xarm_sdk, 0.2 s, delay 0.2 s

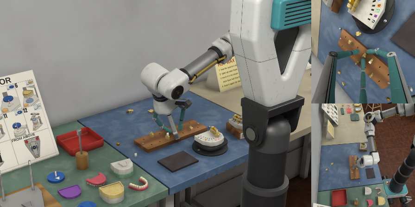R 496 -81 36, 21 -43 -88, -2 90 -44, 27, tips 0 -20 200, 17 10 199, -17 10 199. Base. Camera -753 878 869, 74 -52 -42, -58 -82 -1
arm.set_servo_cartesian([496.5, -80.5, 35.7, -153.1, 10.4, -173.6])
arm.set_gripper_position(131)
arm.move_thumb(0.0, -20.0, 199.7)
arm.move_index(17.2, 9.7, 199.4)
arm.move_middle(-17.2, 10.0, 199.3)
base.move(0.0, 0.0, 0.0)

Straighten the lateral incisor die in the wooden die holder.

arm.set_servo_cartesian([496.5, -80.7, 35.3, -153.3, 10.5, -173.7])
arm.set_gripper_position(83)
arm.move_thumb(0.0, -13.6, 199.7)
arm.move_index(13.0, 7.6, 199.4)
arm.move_middle(-13.1, 7.9, 199.3)
base.move(0.0, -0.1, 0.0)
